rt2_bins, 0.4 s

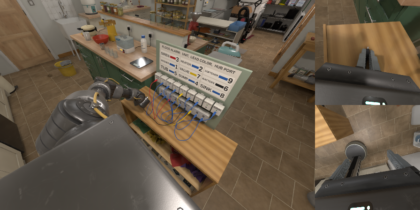R 391 -383 442, 0 0 -100, 0 -100 0, 110. L 473 710 16, 26 72 -64, 94 -33 0, 11. Base. Head 48 47. Camera 103 59 745, 46 51 -73, 74 -67 0

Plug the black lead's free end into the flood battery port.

0 128 128 128 128 128 128 0 123 113 145 127 128 121 255 128 128 128 128 128
